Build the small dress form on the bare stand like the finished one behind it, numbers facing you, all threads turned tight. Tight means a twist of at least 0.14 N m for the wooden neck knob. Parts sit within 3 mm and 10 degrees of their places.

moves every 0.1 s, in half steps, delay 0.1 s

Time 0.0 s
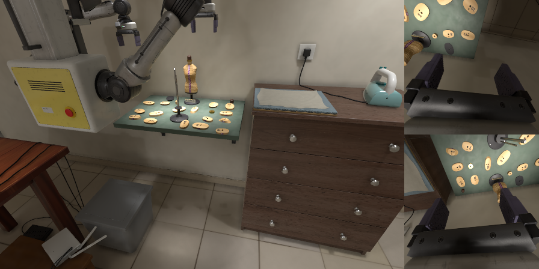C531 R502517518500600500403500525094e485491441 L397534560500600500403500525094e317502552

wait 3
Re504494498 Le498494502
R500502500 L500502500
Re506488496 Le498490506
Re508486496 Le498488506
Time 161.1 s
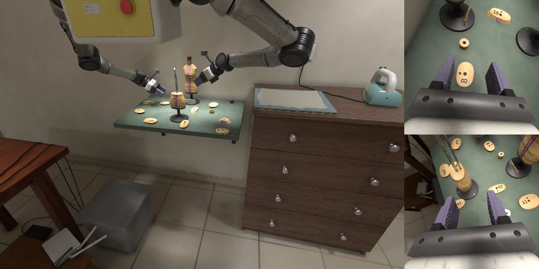C531 R492574512429559539549500587053e579526436 L433610573581558491489500401058e356542519

hold
R500500500
hold
hold
hold
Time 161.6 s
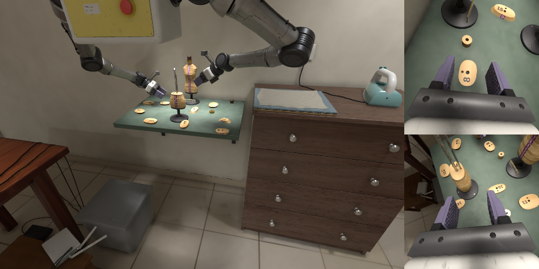C531 R492574512429559539549500587053e579526436 L433612574581558491489500401058e358542519

L506520500500502500500
L510540500500502500495
L510550498
L502548500
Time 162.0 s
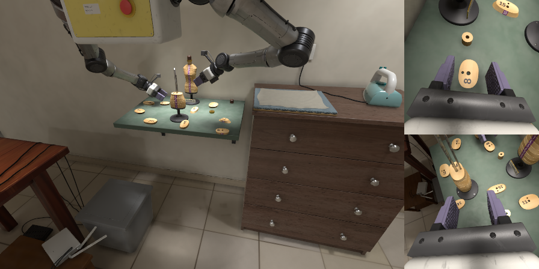C531 R492574512429559539549500587053e579526436 L434618573581558490488500401058e363544519

L498536500
L500524500
hold
hold
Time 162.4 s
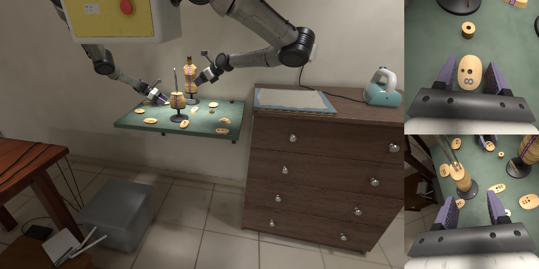C531 R492574512429559539549500587053e579526436 L434625573581558491489500401053e372547518

hold
L500500500500500502494
hold
hold
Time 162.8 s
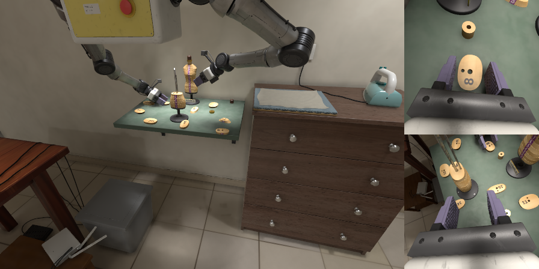C531 R492574512429559539549500587053e579526436 L434625573580559491489500401053e372547519

L500500500500500500494
L500500500500500500494
L500500500500500500494
hold
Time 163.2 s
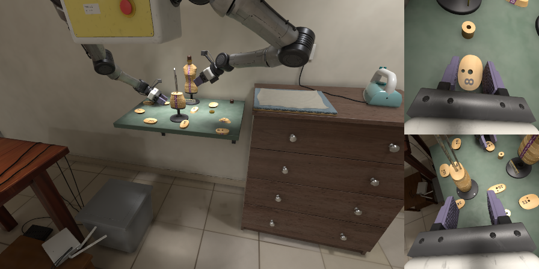C531 R492574512429559539549500587053e579526436 L434625573580559491489500401043e372547519

L500500500500500500494
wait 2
L500478498500502500500
L502452494500506498500e444480504
L500428482500512498500e426468508
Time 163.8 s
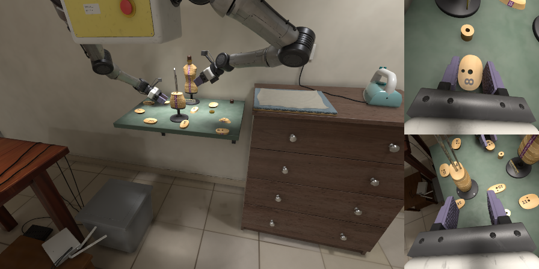C531 R493574512429559539549500587053e579526436 L434622573580559490487500401043e370547518

L500414468500518498500
L492412452500522498500
L482414442498522498500
L470420434498520498500
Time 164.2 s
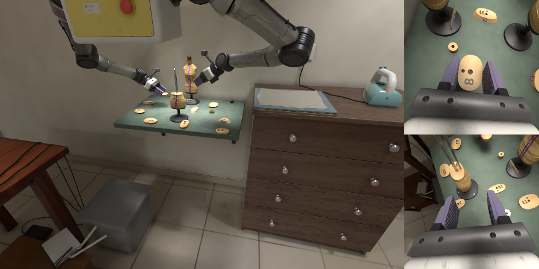C531 R492574512429559539548500587053e579526436 L433604565579558480475500403043e353539520

L466426432500516498500
L472428430500510500500
L482424432498506500500
L498418438
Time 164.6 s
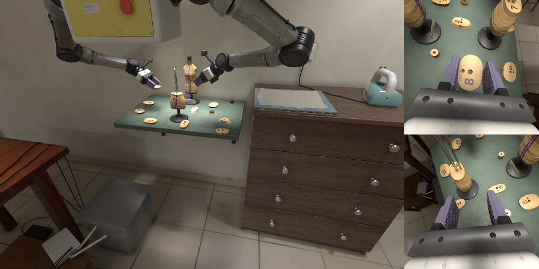C531 R492574512429559539548500587053e579526436 L427588550576558472466500406043e335530516

L514414444e460454498
L528414450500498498500e472458506
L536416454
L544420452500496500500
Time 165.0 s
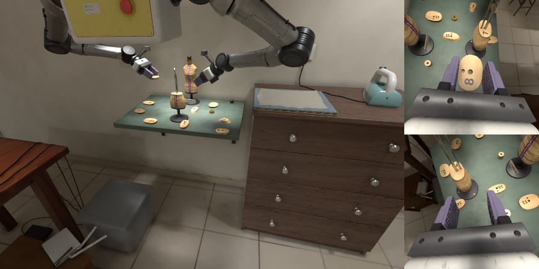C531 R492575512429559539549500587053e579526436 L431569538577558472466500406043e326520515

L552424452500494500500
L562434452500494500500
L570444452500494500500
L578456452498494500500
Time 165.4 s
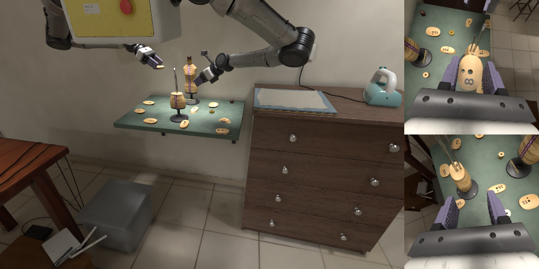C531 R492574512429559539549500587053e579526436 L442554527577559476470500405043e327516519

L580470454498494500500
L572486462500494500500
L560500472
L544506482500498500500
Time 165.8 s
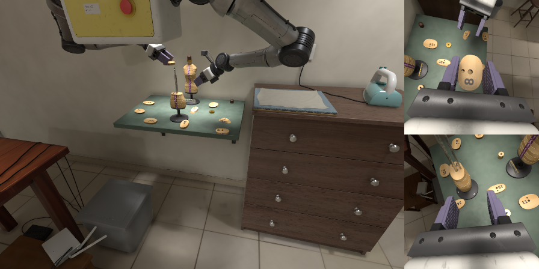C531 R492574512429559539549500587053e579526436 L459548518578559479474500404043e339522525

L528508490
L512506496
hold
hold
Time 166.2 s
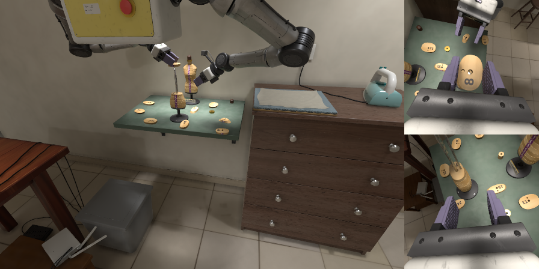C531 R492574512429559539549500587053e579526436 L464550516578559479474500403043e346526527

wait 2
L500504500500498500500
L500508500
L500512500
L498514502
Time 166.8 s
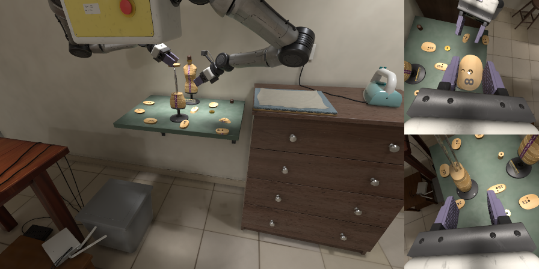C531 R492574512429559539549500587053e579526436 L464551516579559480475500403043e346527526

L500514500
L500512500e500498500
hold
hold
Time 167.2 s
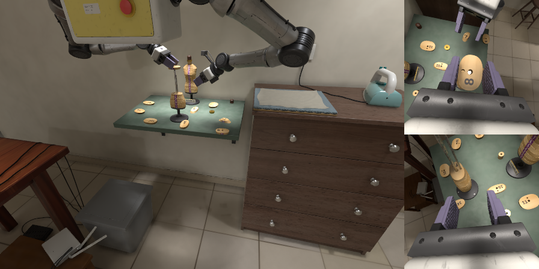C531 R492574512429559539549500587053e579526436 L464554516579558480475500403043e346528525

L500502500
hold
hold
L500502500
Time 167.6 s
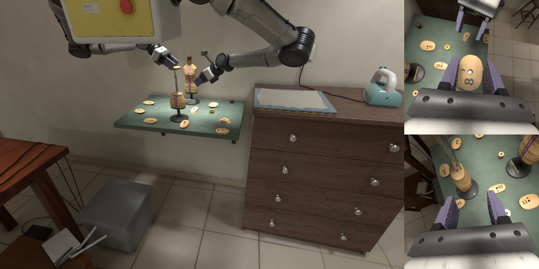C531 R492574512429559539549500587053e579526436 L464554516579559480475500403043e346527525

L500504500
L500508500500498500500
L500510500
L500510498
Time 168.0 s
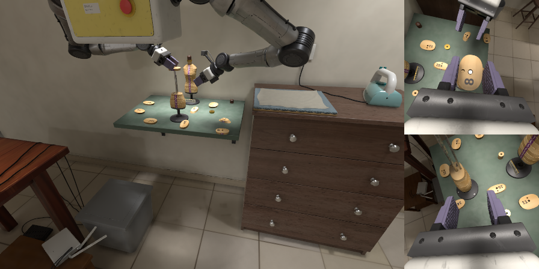C531 R492574512429559539549500587053e579526436 L464555516579559481476500403043e346528525

L500510498
L500506500
hold
hold
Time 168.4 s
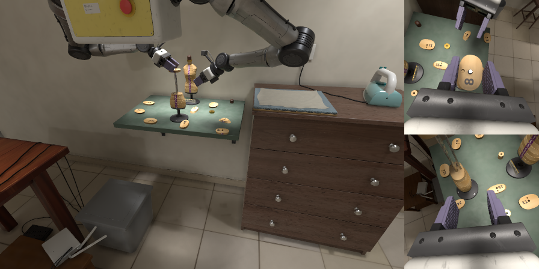C531 R492574512429559539549500587053e579526436 L464557516579559481476500403043e346529524

L500524500
L500550500
L500576500
L500592500e508524484
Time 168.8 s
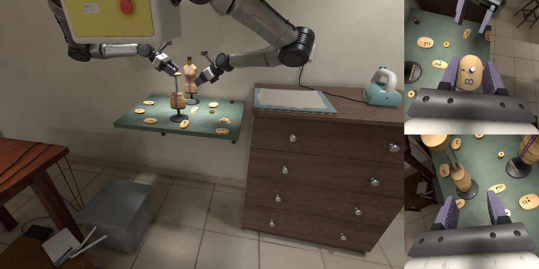C531 R492574512429559539549500587053e579526436 L464564516579558480476500403043e346531523

L498594500
L498580500
L500560500
L500540500500500502510
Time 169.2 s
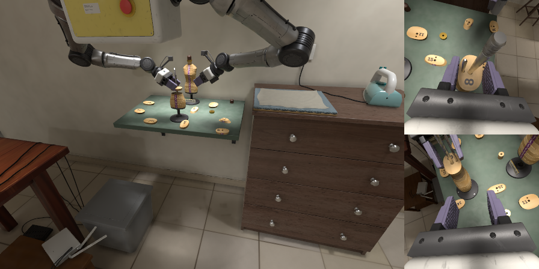C531 R492574512429559539549500587053e579526436 L464583516579558480476500403043e348536519

L500520500
hold
hold
hold
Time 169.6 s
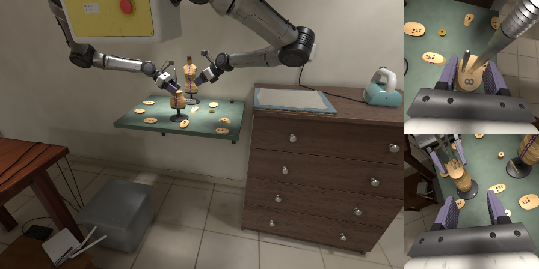C531 R492574512429559539549500587053e579526436 L464587516578559480476500403052e349538518

L500500500
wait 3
R500502500e498494500 L500502500e502492502
Re496486502 Le504484500
Re494480502 Le506478498
Re492480502 Le508476496
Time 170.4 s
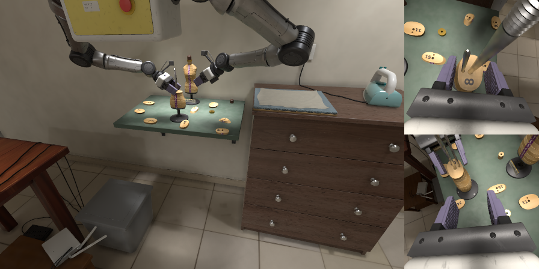C531 R492574512429559539549500587053e578524437 L464587516578559480476500403053e349536519

Re492478500 Le508474496
R500500500e492478502 Le508476496
Re492480502 L500500500e508478496
Re494484502 L500498500e506484496
